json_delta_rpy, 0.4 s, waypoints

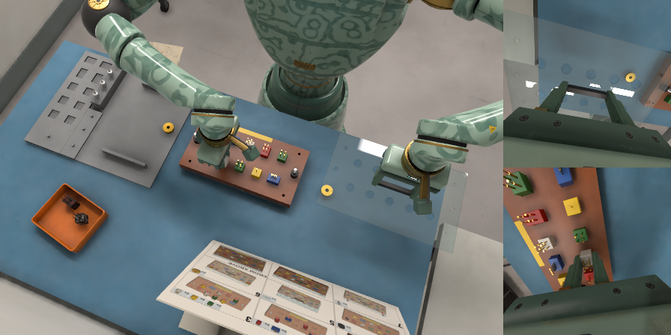R 495 -109 878, 0 0 -100, 100 -7 0, 19. L 468 266 937, 0 0 -100, -6 -100 0, 69. Base. Camera 811 73 1671, -37 -13 -92, -31 95 -1

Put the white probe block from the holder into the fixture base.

{"right": {"position": {"x": 0.0, "y": -0.9, "z": -10.2}, "rotation": {"roll": 0.0, "pitch": -0.1, "yaw": 0.0}, "grip": 0.00}, "left": {"position": {"x": -0.2, "y": -0.2, "z": 1.2}, "grip": 0.54}, "base": {"forward": -0.1, "left": 0.0, "turn_left": 0.0}}
